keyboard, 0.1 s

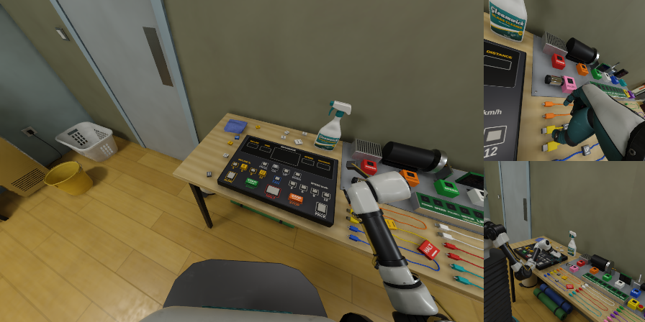R 455 558 310, -1 100 3, 83 -1 56, 36, tips 15 12 124, 15 82 126, 6 43 74, -10 40 66, -22 39 60. Base. Camera 650, 0 75 67, 100 0 0

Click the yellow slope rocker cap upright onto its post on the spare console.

> d20 s12 e7
